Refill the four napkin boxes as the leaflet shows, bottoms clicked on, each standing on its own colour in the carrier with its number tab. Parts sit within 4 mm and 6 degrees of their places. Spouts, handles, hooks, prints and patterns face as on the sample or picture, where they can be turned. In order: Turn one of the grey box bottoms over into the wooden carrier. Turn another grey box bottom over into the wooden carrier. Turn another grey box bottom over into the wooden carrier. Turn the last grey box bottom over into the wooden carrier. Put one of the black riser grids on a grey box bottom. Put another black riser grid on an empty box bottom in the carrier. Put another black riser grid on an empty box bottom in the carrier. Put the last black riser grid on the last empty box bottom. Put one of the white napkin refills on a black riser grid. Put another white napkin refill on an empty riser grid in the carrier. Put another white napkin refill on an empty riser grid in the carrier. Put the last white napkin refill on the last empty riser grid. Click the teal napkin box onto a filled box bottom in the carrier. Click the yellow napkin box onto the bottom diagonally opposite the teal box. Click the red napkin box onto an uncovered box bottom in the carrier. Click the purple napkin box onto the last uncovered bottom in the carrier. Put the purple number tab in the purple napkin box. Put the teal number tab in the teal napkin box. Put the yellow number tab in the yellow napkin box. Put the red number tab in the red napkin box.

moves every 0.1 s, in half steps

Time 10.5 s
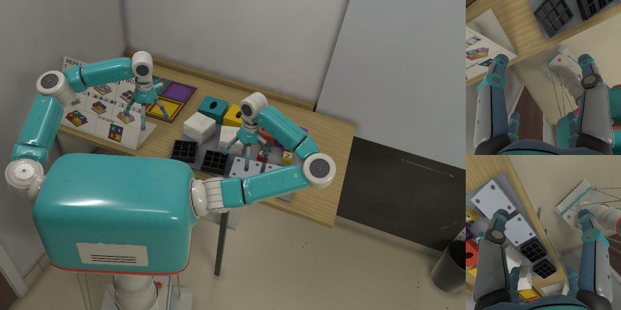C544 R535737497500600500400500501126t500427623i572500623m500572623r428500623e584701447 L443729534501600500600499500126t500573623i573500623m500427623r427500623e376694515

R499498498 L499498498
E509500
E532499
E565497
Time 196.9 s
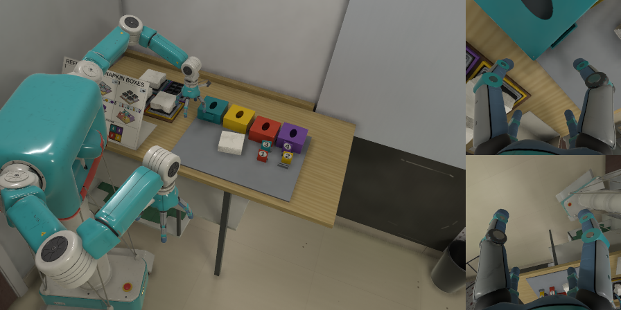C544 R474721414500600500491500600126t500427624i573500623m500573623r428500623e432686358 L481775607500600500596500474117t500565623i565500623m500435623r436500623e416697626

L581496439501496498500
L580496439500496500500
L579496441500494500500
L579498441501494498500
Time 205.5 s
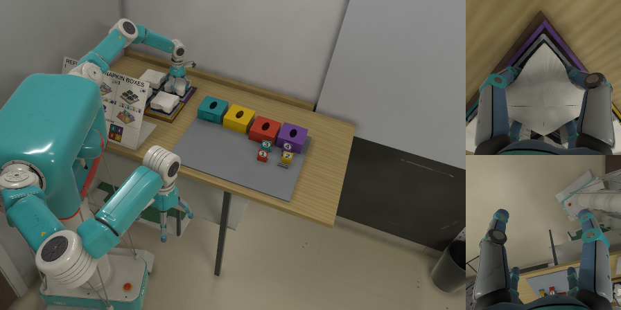C544 R474721414500600500491500600126t500427624i573500623m500573623r428500623e432686358 L458789668501600500595499469083t500550623i546500623m500453623r453500623e406701630

hold
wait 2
Lt500501500i501500500m500499500r499500500
Lt500506501i508500501m500492501r493500501
Lt500512500i516500500m500485500r485500500
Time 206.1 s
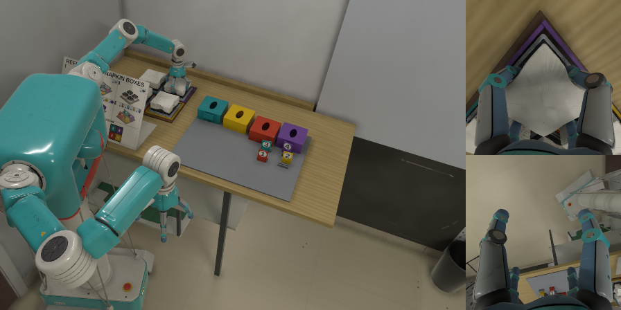C544 R474721414500600500491500600126t500427624i573500623m500573623r428500623e432686358 L458789668501600500595499469091t500554624i551500624m500449624r449500624e406702630

Lt500512500i517500500m500484500r484500500
Lt500510499
Lt500505500
hold
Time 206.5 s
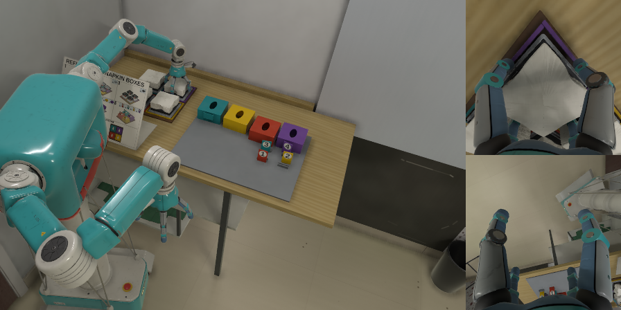C544 R474721414500600500491500600126t500427624i573500623m500573623r428500623e432686358 L458789668501600500595499469116t500565623i565500624m500436624r435500624e406702630

hold
hold
Lt500499500
hold
hold
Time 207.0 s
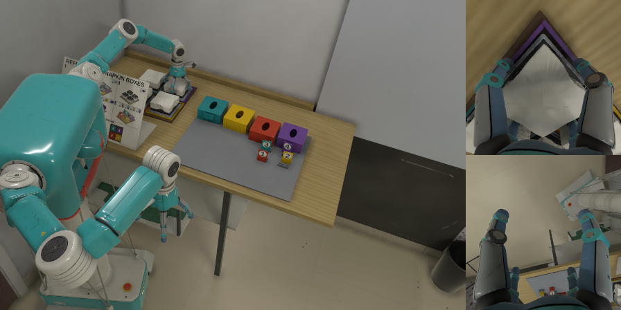C544 R474721414500600500491500600126t500427624i573500623m500573623r428500623e432686358 L458789668501600500595499469116t500565623i565500624m500436624r435500624e406702630

L497490501
L497480501
L498464499
L500446500
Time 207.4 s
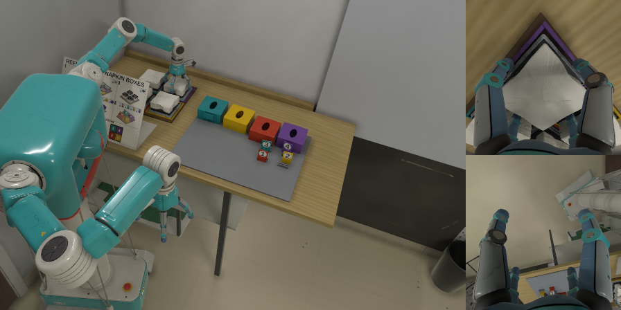C544 R474721414500600500491500600126t500427624i573500623m500573623r428500623e432686358 L458785668501600500595499469116t500565623i565500624m500436624r435500624e405699630

L500440500
L498450499
L498468499
L499486502
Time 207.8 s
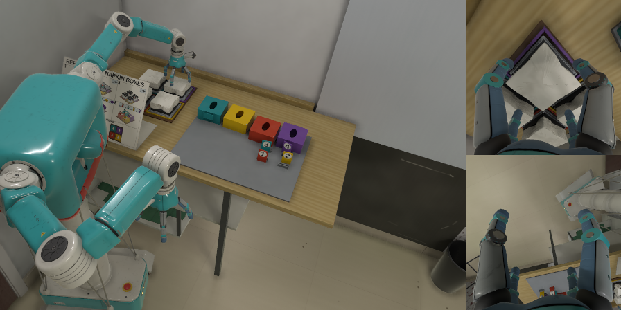C544 R474721414500600500491500600126t500427624i573500623m500573623r428500623e432686358 L458775668501600500595499469116t500565623i565500624m500436624r435500624e402694630

hold
hold
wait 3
L498500499
hold
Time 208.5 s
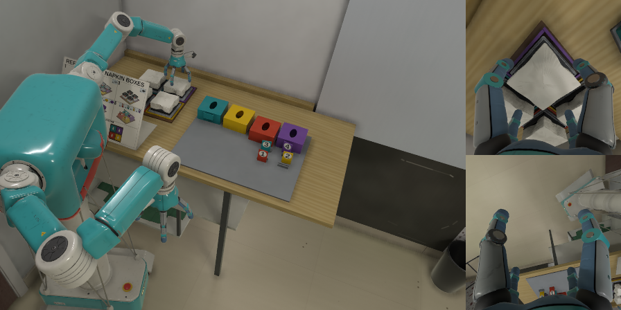C544 R474721414500600500491500600126t500427624i573500623m500573623r428500623e432686358 L458775668501600500595499469116t500565623i565500624m500436624r435500624e402695630

hold
hold
hold
L511498489t500505500i505500500m500495500r495500500
L527496476t500508500i508500500m500492500r492500500
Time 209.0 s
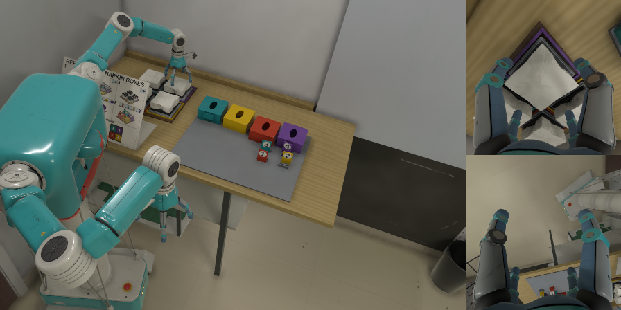C544 R474721414500600500491500600126t500427624i573500623m500573623r428500623e432686358 L460775666501600500595499469122t500568623i568500624m500433624r432500624e403695630

L545496457
L560496444
L568498436m500499500
L572498431
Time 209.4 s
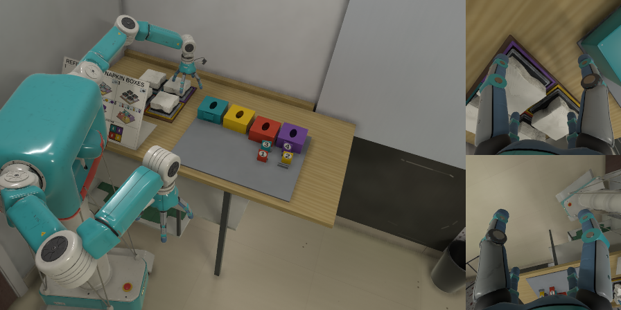C544 R474721414500600500491500600126t500427624i573500623m500573623r428500623e432686358 L474775654501600500595499469126t500573623i573500623m500427623r427500623e408697629

L574496430
L574496430
L572496429
L572496431500500500500
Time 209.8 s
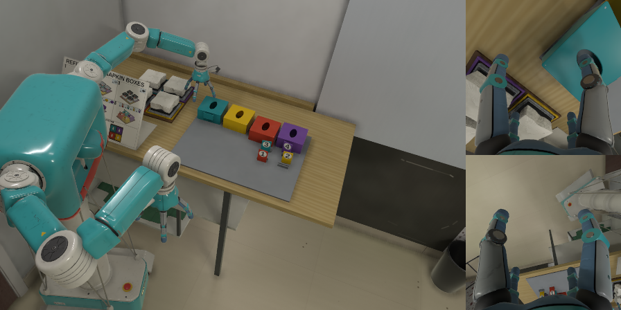C544 R474721414500600500491500600126t500427624i573500623m500573623r428500623e432686358 L490774638501600500595499469126t500573623i573500624m500427623r427500624e420702625

L571496433
L564496439
L548498454
L529498470
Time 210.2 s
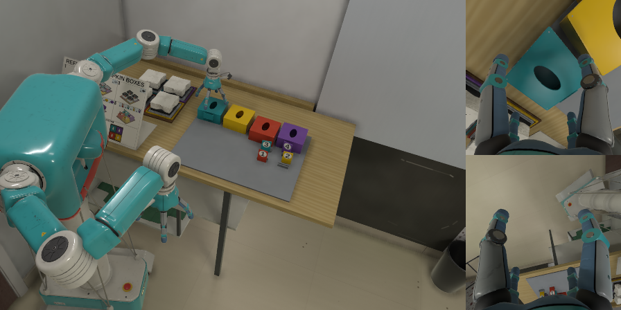C544 R474721414500600500491500600126t500427624i573500623m500573623r428500623e432686358 L503775626500600500595500469126t500573623i573500624m500427623r427500624e432706618

L512496485
L503496497
hold
hold
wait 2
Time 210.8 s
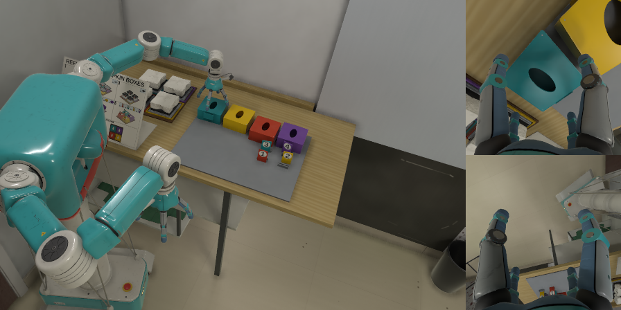C544 R474721414500600500491500600126t500427624i573500623m500573623r428500623e432686358 L504774625501600500595499469126t500573623i573500624m500427623r427500624e433706617

hold
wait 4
L497502501
L497506501
L497512501499500502500
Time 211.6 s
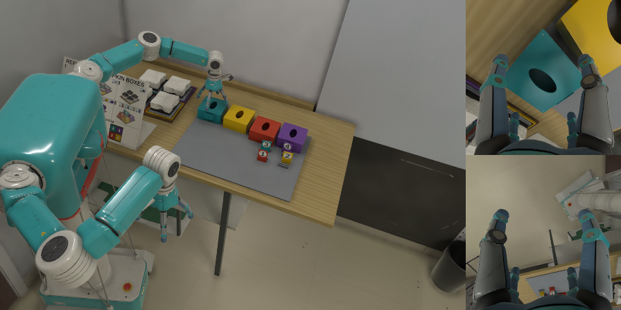C544 R474721414500600500491500600126t500427624i573500623m500573623r428500623e432686358 L504776626500600500595499469126t500573623i573500624m500427623r427500624e433707617

L497518501
L497532501
L497542501
L497534501
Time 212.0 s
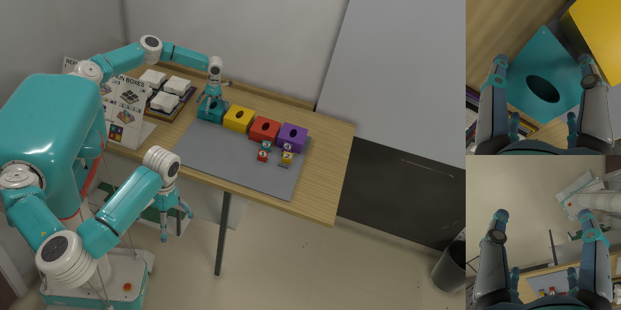C544 R474721414500600500491500600126t500427624i573500623m500573623r428500623e432686358 L504784626500600499595500469126t500573623i573500624m500427623r427500624e435710616

L500520500
hold
L498500499
Li499500500
hold
Lm500504500r504500500
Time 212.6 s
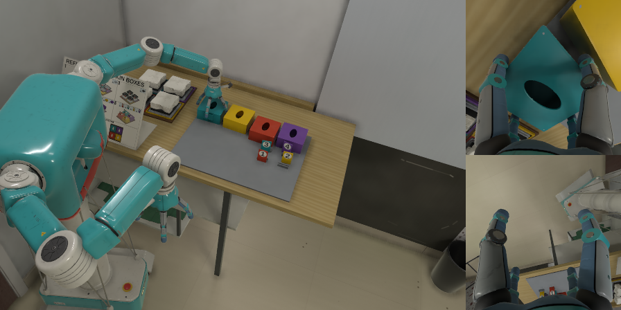C544 R474721414500600500491500600126t500427624i573500623m500573623r428500623e432686358 L504786626500600500595500469126t500573623i573500623m500427623r427500624e435712616

Lm500505500r505500500
hold
Lm500504500r498500500
Lm500504500r497500500
Lm500504500
Lm500503499
Lm500503499
Lm500504500
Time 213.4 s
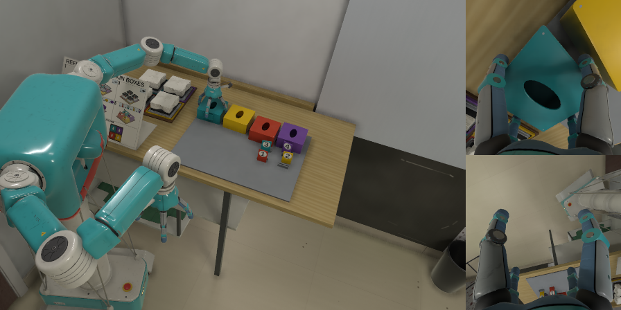C544 R474721414500600500491500600126t500427624i573500623m500573623r428500623e432686358 L504786626500600500595500469121t500573623i573500623m500438623r428500623e435712616

Lm500505500
Lt500497501i496500501m500504501r503500501
Lt500491503i487500504m500512502r513500504
Lt500485504i479500505m500520501r522500505
Lt500483504i478500505m500524501r523500505
L497496501m500524500
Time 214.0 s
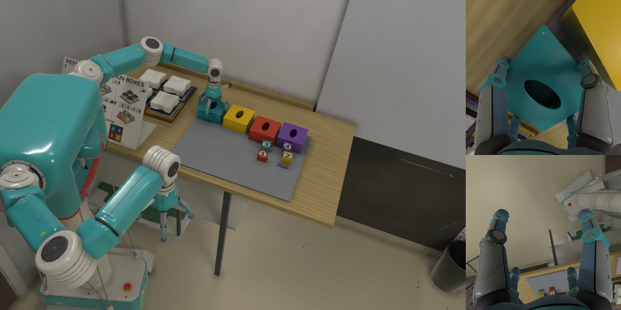C544 R474721414500600500491500600126t500427624i573500623m500573623r428500623e432686358 L504785626500600500595500469115t500569624i568500624m500440623r432500625e435712616

L497488501t500486503m500525500
L498476499
L500450500e494470504
L497428503
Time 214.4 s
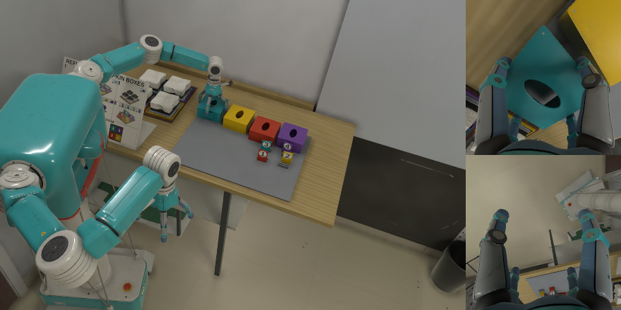C544 R474721414500600500491500600126t500427624i573500623m500573623r428500623e432686358 L504780626500600500595500469115t500568624i568500624m500440623r432500625e434709616

L486422508
L472430517
L451452532
L431476544i481499504m500524500r516499503
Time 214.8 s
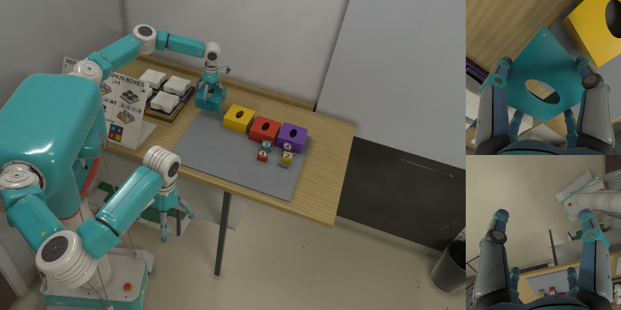C544 R474721414500600500491500600126t500427624i573500623m500573623r428500623e432686358 L498766630500600500595500469115t500569624i567500625m500441624r436500626e427700621

L418490552i480499504r514499502
L414494555i480499504r513499502
L414496557i480499504r513499502
L414498557i480499504r513499502
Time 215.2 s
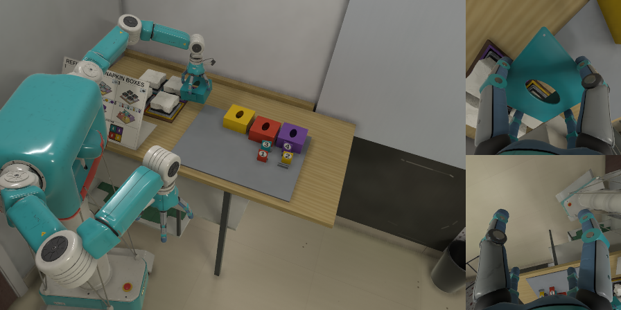C544 R474721414500600500491500600126t500427624i573500623m500573623r428500623e432686358 L480765642500600500595500469115t500569624i567500625m500441624r436500626e411694627

L414498557i481499504r513499502
L414496557i481499504r513498502
L414496557i481498504m501524500r513498503
L414498557i481498504m501524500r513498503
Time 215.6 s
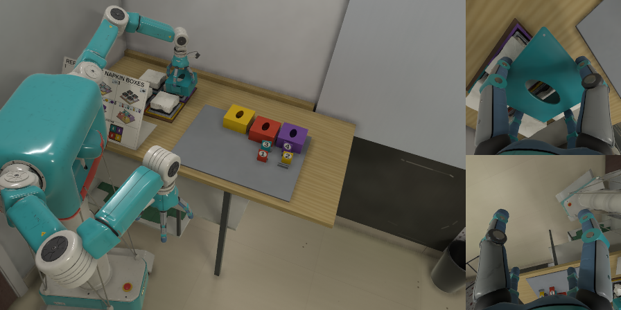C544 R474721414500600500491500600126t500427624i573500623m500573623r428500623e432686358 L461765654500600500595500469115t500569624i567500625m500441624r436500626e397688629

L414498555i481498504m501524500r513498503
L414496555i481498504m501524500r513498502
L414496557i481498504m501524500r513498502
L414498557i481498504m502524501r513498503
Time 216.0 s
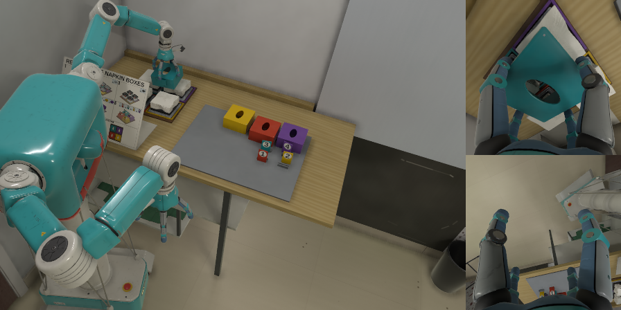C544 R474721414500600500491500600126t500427624i573500623m500573623r428500623e432686358 L442765666500600500595500468115t500569624i567500625m500441624r436500626e389682628

L419498554i481498504m502524501r513498503
L425496548t501485504i481498504m502525500r513498503
L443496536i481498504m502525500r513497502
L463496524t501486504i481498504m502525500r512497502
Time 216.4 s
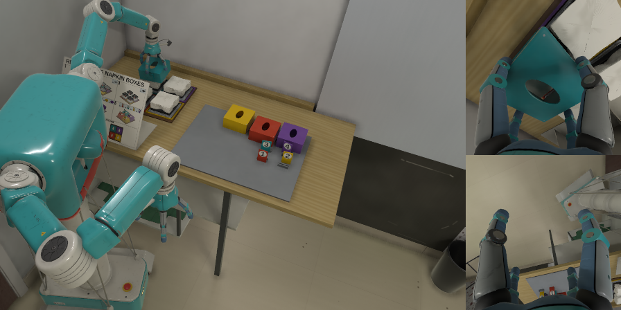C544 R474721414500600500491500600126t500427624i573500623m500573623r428500623e432686358 L426765677500600500595500468115t500569624i567500625m500441624r436500626e385679627

L480498512t501486503i481497504m502525500r512497502
Lt501486503i481497504m502525500r511497502
Lt501485503i481497504m503525500r511497502
Lt501486503i481497504m503525500r511497502
L500498500499502502500t501486503i481497504m503525500r511497502
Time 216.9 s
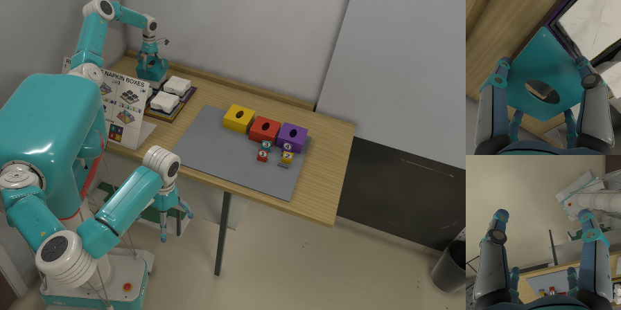C544 R474721414500600500491500600126t500427624i573500623m500573623r428500623e432686358 L424765678500600500595500468115t500569624i567500625m500441624r437500626e385679627

L500498500499502504500t501486503i481497504m503525500r511497502
L501498503496500505500t501486504i481497504m503525500r511497502
L500500504493500508500t501485504i481497504m503525500r511497502
L501504503489500511500t501485504i481497504m503525500r511497502
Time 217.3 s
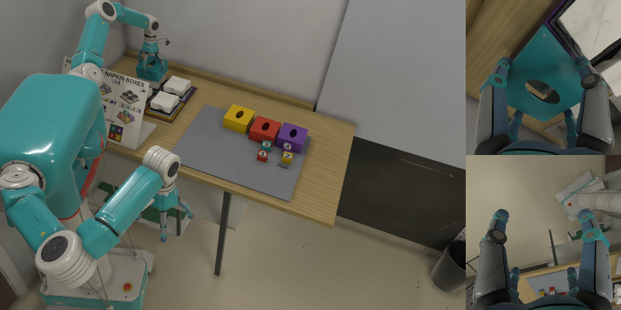C544 R474721414500600500491500600126t500427624i573500623m500573623r428500623e432686358 L424766679496600497595503468115t500569625i567500625m500441624r437500626e387682628

L502504501490500509500t501485503i480497504m503525500r510497502
L502504501493500506500t501485503i480497504m504525500r510497502
Lt501485503i480497504m504525500r510497502
Lt501485504i480497504m504525500r510497502
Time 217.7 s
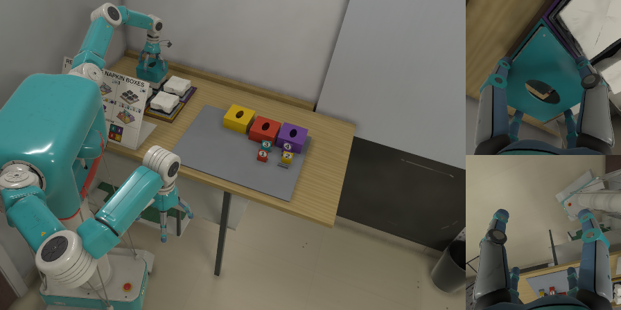C544 R474721414500600500491500600126t500427624i573500623m500573623r428500623e432686358 L424767679491599491594506467115t500568624i567500625m500440624r436500626e391686629

Lt501486504i480497504m504525500r510496502
Lt501486504i480497504m504525500r510496502
L498500499t501483504i477496504m504531499r513496503
L497514501t501481504i475496504m504533498r515496503
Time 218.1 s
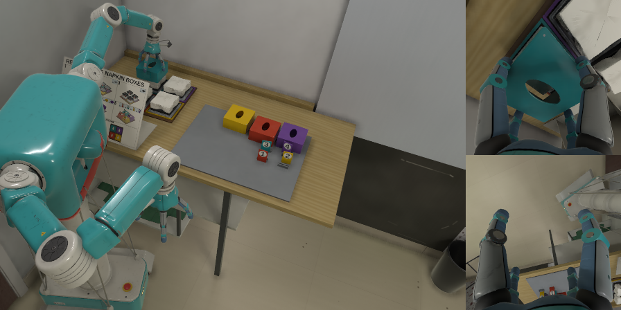C544 R474721414500600500491500600126t500427624i573500623m500573623r428500623e432686358 L424767679491599492594506467115t500569625i567500625m500441624r437500626e391686629

L497528503498500499500t501480504i474496504m504534498r516496503
L498536506496500499500t501480504i474496504m505532498r515496502
L495538507496500499500t501480504i474496504m505531498r515496502
L493532506494500498500t501481503i473496503m505531498r515496502
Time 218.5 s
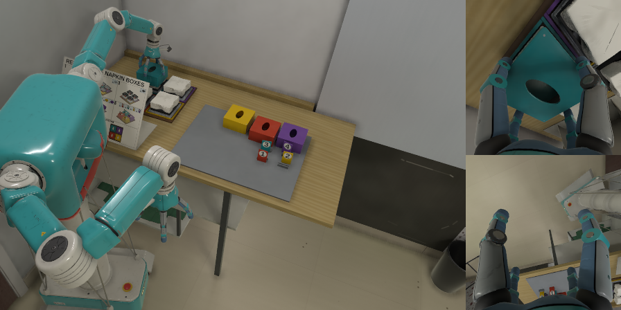C544 R474721414500600500491500600126t500427624i573500623m500573623r428500623e432686358 L424775680491599489594505467115t500569625i567500625m500441624r437500626e394691630

L496522505493500495500t501481503i473496503m505532498r514496502
L498514506495500496500t501481503i473496503m505532498r514496502
L497510503t501481504i473496504m505532498r514496502
L498506499498500499500t501481504i473496504m505532498r514496502
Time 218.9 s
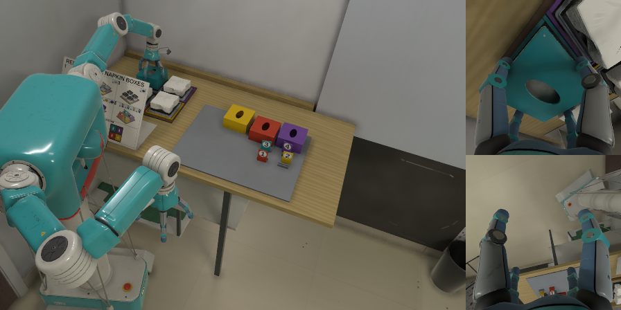C544 R474721414500600500491500600126t500427624i573500623m500573623r428500623e432686358 L423779681494599486594501467114t500568624i567500625m500441624r437500626e396695631

L500502496t501481504i473496504m505532498r514496502
L502498494t502481504i473496504m505532498r513495502
L503496493t502481504i473496504m505532498r513495502
L503498493502500501500t502481504i473496504m506532498r513495502
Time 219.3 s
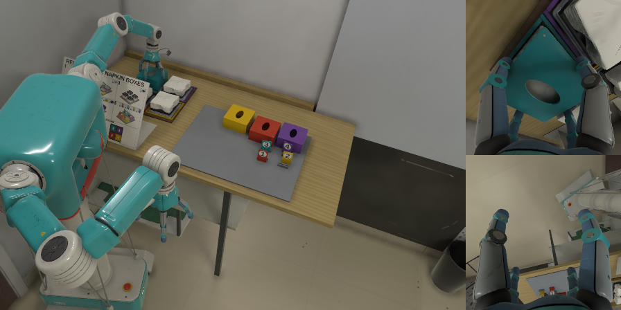C544 R474721414500600500491500600126t500427624i573500623m500573623r428500623e432686358 L424780680494599485594501467115t500568624i567500625m500441624r437500626e396695631

L502500494504500501500t502481504i473495504m506532498r513495502
L502502494505500504500t502481504i472495504m506532498r512495502
L502504494507500505500t502481504i472495504m506532498r513495502
L501506496507502503500t502481504i472495504m506532498r513495502
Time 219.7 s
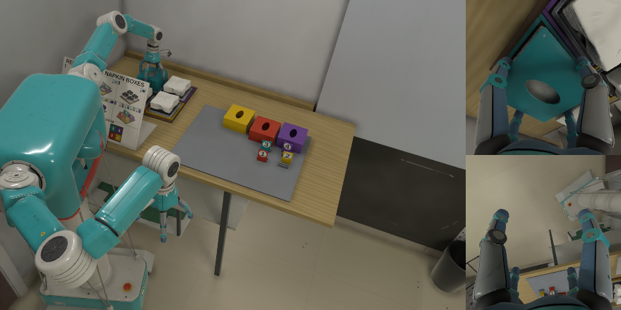C544 R474721414500600500491500600126t500427624i573500623m500573623r428500623e432686358 L424780679492599489595505468115t500568624i567500625m500441624r437500626e395693631

L498508499t502481504i472495504m506532498r512495502
L497508501t502481504i472495504m506532499r512495503
L494514504t502481504i472495504m506532499r513495503
L494522504t502481504i472495503m506532498r513495502
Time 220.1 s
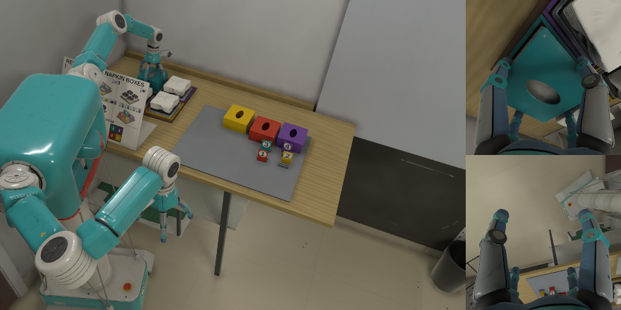C544 R474721414500600500491500600126t500427624i573500623m500573623r428500623e432686358 L424781679492599490594505467115t500569624i566500625m500441624r436500626e395693631

L495530502t502481504i473495503m506532498r513495502
L496536500t500482504i473500504m500529499r525500504
L497540501
L497538501500502504500
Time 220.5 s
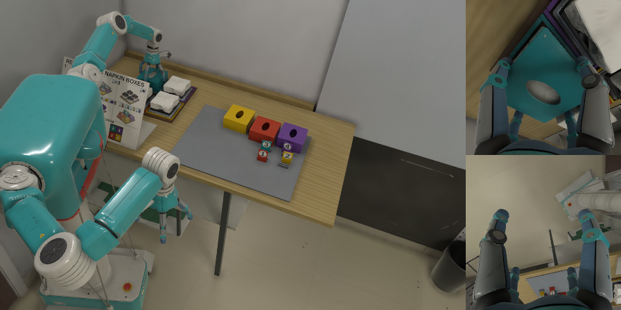C544 R474722413500600501491499600126t500427624i573500623m500573623r428500623e432686358 L424782679492599491594504467115t500569624i566500625m500441624r436500626e396694631

hold
hold
hold
Lt500478504i467500503m500534497r530500502
Lt500475504i463500503m500538496r535500502
L496538500t500474504m500539495r535500501
Li462500502r535500501
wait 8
L497532501
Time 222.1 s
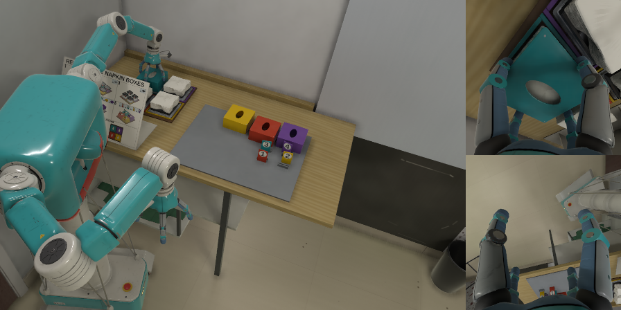C544 R474722413500600501491499600126t500427624i573500623m500573623r428500623e432686358 L424782679492599491594505467114t500569624i566500625m500441624r438500626e396695631

L497524501
L497510501
L497496501
L497490501
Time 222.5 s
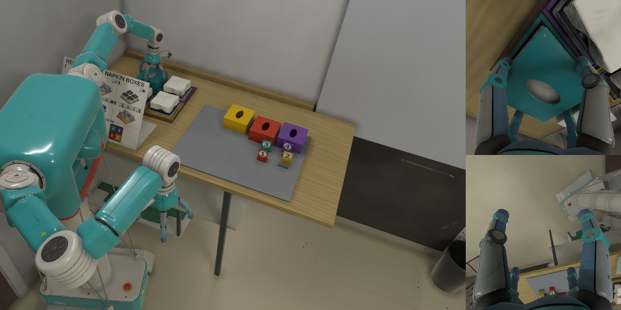C544 R474721414500600500491500600126t500427624i573500623m500573623r428500623e432686358 L424781679491599491594506467114t500569624i566500625m500441624r439500626e395693631

L497484501
hold
L498492499
hold
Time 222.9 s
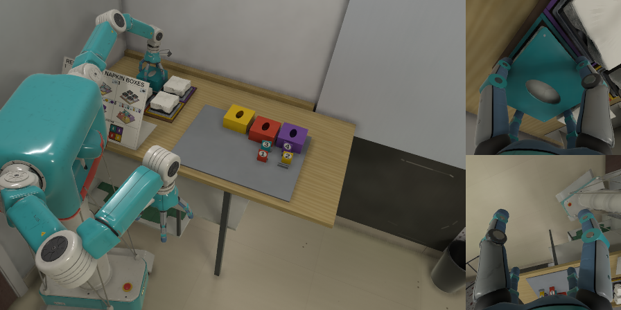C544 R474721414500600500491500600126t500427624i573500623m500573623r428500623e432686359 L424780679490599491594506466114t500569624i566500625m500441624r439500626e394692630

hold
hold
L499494504496498499500t500476504i464500503m500537496r532500501
L497494507491498495500t500477504i466500503m500535497r529500502
L497496507491498495500t500479504i468500503m500534497r527500502
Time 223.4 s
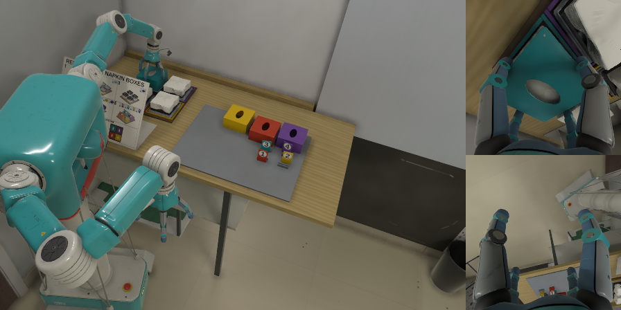C544 R474721414500600500491500600126t500427624i573500623m500573623r428500623e432686359 L424780680492599488594504467114t500569624i566500625m500441624r439500626e395693631

L498498506495498496500i469500504m500532498r526500502
Lt500480504i470500504r525500502
L499498497498500499500t500481504m500531498r524500502
L502498494i471500504
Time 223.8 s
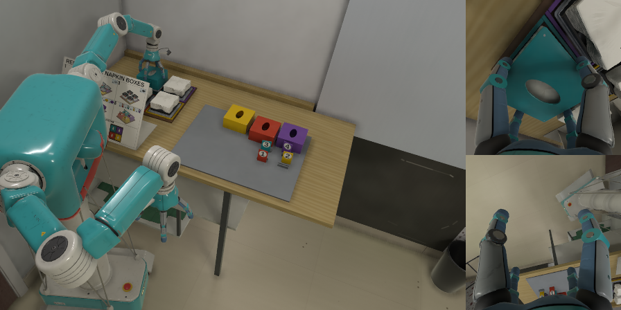C544 R474721414500600500491500600126t500427624i573500623m500573623r428500623e432686358 L424780680494599485595501468114t500569624i567500625m500441624r439500626e396695631

L504498491
L504498491502500501500m501530499r523500503
L503498493504500501500
L503500493506500502500
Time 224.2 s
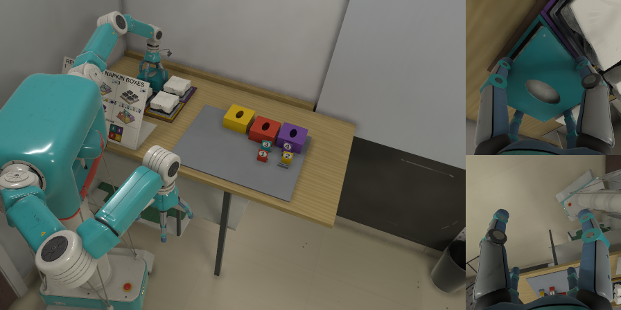C544 R474721414500600500491500600126t500427624i573500623m500573623r428500623e432686358 L424780679493599486595502468115t500569624i567500625m500441624r438500627e395694631

L502504494507500503500
L500504500506500502500
L499506504504500500500
L495510507504502500500
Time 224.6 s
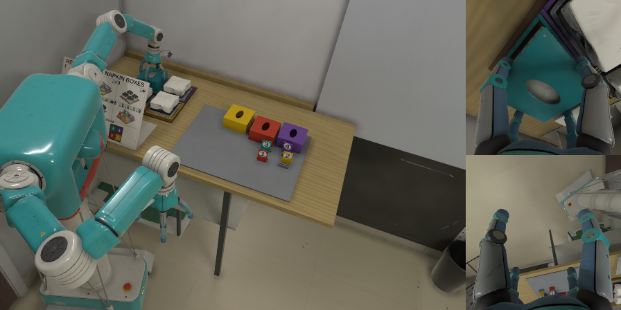C544 R474721414500600500491500600126t500427624i573500623m500573623r428500623e432686358 L425780678491599490595505468115t500569624i566500625m500441624r438500627e395693631

L495514509t500482504i473500504m501530499r523500502
L495522509
L493530506
L494534504
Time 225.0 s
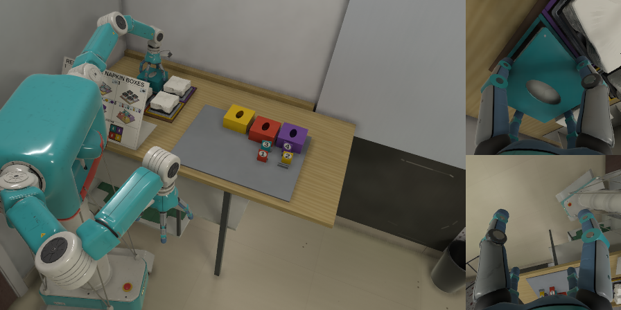C544 R474722413500600501491499600126t500427624i573500623m500573623r428500623e432686358 L424781679491599489594505468115t500569624i566500625m500441624r437500626e396694631

L494540504
L494540504
hold
hold
L494536504
